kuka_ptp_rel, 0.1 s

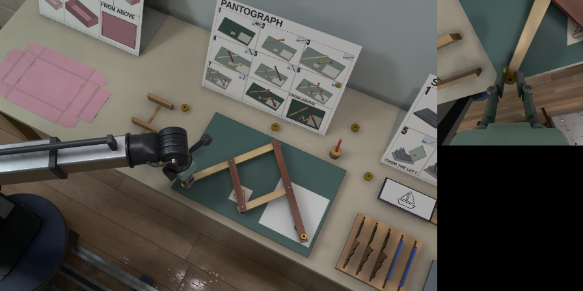R joints -34 90 143 141 0 -90 141, 667 418 65, 0 1 -100, 95 -30 0, 23. Torso joints 605. Base. Camera 997 123 1239, -23 33 -92, 88 47 -5

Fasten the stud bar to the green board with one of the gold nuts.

PTP_REL {A1 0.01, A2 0.00, A3 0.0, A4 0.0, A5 0.00, A6 0.05, A7 -1.86}
GRIP(38.5)
